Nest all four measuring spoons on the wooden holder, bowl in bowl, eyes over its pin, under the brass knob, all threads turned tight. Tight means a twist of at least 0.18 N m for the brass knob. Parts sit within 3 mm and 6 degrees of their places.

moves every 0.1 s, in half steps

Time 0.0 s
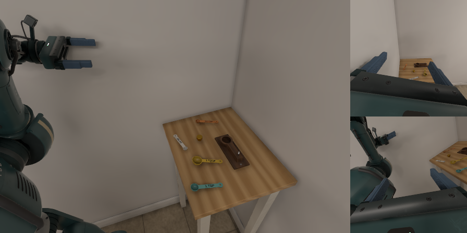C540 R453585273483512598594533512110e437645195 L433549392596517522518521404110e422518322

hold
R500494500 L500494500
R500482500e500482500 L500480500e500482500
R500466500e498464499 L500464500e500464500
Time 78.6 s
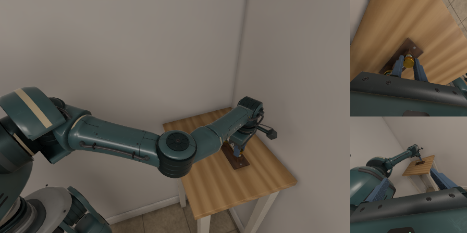C540 R417569234562512578571533438110e349629195 L553647362500600501423500436026e495584314

L503500500498568499500
L503500500498554499500
L503500500500542500500
L503500500500532500500
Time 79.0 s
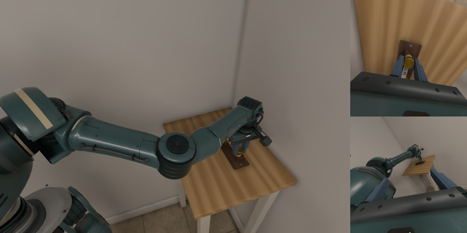C540 R417569234562512578571533438110e349629195 L553647362500600501403500474027e495585314

L501500498500524500500
L501500498500518500500
L501500498500516500500
L503500500498514499500
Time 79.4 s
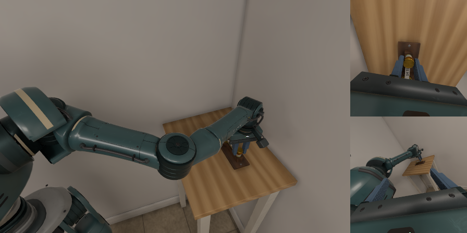C540 R417569234562512578571533438110e349629195 L553647362500600501401500489027e495585314

L502500501498510499500
L502500501500504500500
hold
hold
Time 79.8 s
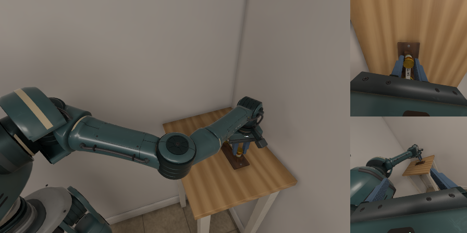C540 R417569234562512578571533438110e349629195 L553647362500600500400500492026e495585314

L502500501500514500500
L502500501500528500500
L502500501500528500500
L502500501500524500500
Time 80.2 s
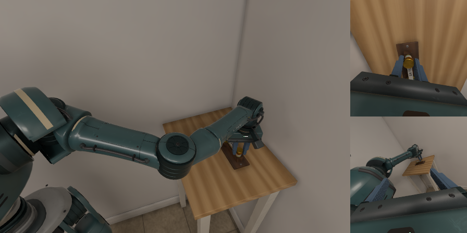C540 R417569234562512578571533438110e349629195 L553647362500600500400500509027e495585314

L502500501500518500500
L502500501501514498500
L502500501501510498500
hold
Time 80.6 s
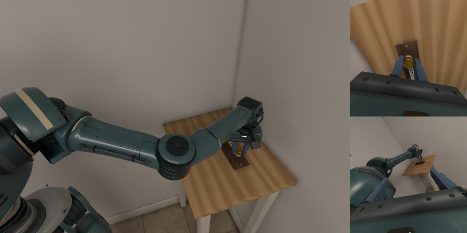C540 R417569234562512578571533438110e349629195 L553647362500600500402500517027e495586314

hold
L502500501500500500511
hold
hold
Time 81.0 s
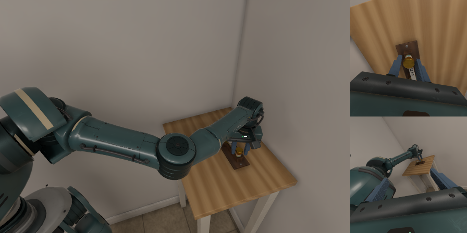C540 R417569234562512578571533438110e349629195 L553647362500600500402500517038e495586314

hold
L500496500500500500513
L500484500
L499468502
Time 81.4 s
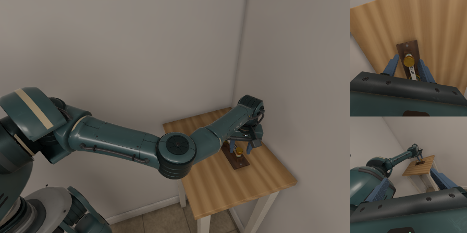C540 R417569234562512578571533438110e349629195 L553645362500600500402500518050e495585314

L496446499500500497500
L492430497500500493500
L485430494502500487500
L479436495506500482500
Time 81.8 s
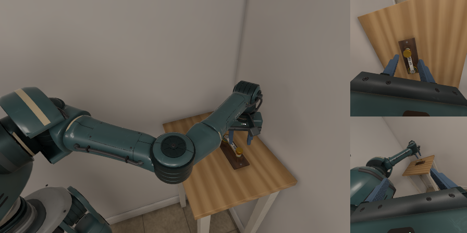C540 R417569234562512578571533438110e349629195 L551630362508600502402508518050e495579308

L478454493507500478500
L476472492505500476500
L479488495504500481500
L485496497504500488500
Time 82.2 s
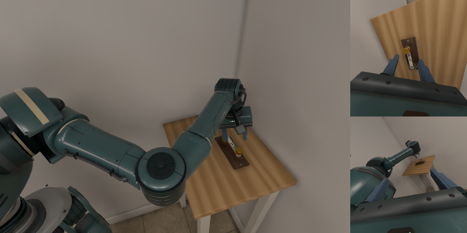C540 R417569234562512578571533438110e349629195 L546625360524597506404523518050e490577296

L493500500
hold
L499500502500500500500
hold
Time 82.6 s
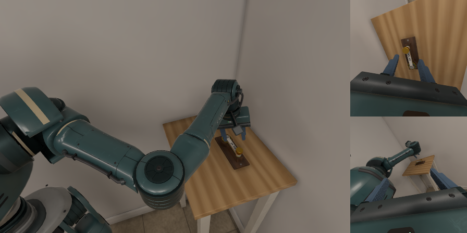C540 R417569234562512578571533438110e349629195 L545625360526596506405524518050e489577295

hold
hold
hold
hold
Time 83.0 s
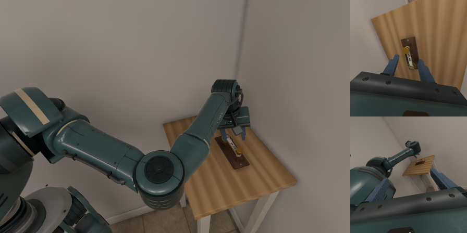C540 R417569234562512578571533438110e349629195 L545625360525597506405524518050e489577295

hold
hold
hold
hold
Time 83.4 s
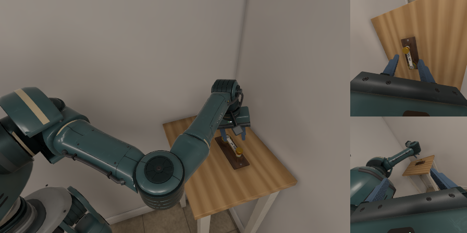C540 R417569234562512578571533438110e349629195 L545625360525597506405524518050e489577295

done
